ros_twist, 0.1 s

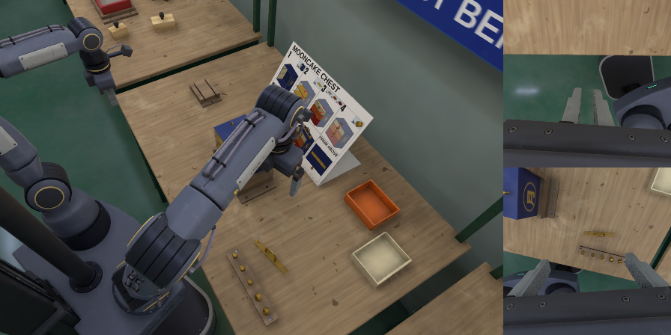R 406 -309 343, 0 0 -100, 0 -100 0, 110. L 362 270 260, 0 0 -100, -42 -91 0, 16. Base. Camera 27 -556 1023, 44 36 -82, 64 -77 0

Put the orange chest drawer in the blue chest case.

right_twist: {linear: {x: 0.131, y: -0.133, z: -0.123}, angular: {x: -0.04, y: -0.35, z: -0.17}}
right_gripper: {position: 0.070}
left_twist: {linear: {x: 0.000, y: 0.000, z: 0.000}, angular: {x: 0.00, y: 0.00, z: 0.00}}
left_gripper: {position: 0.016}
cmd_vel: {linear: {x: 0.000, y: 0.000}, angular: {z: 0.00}}
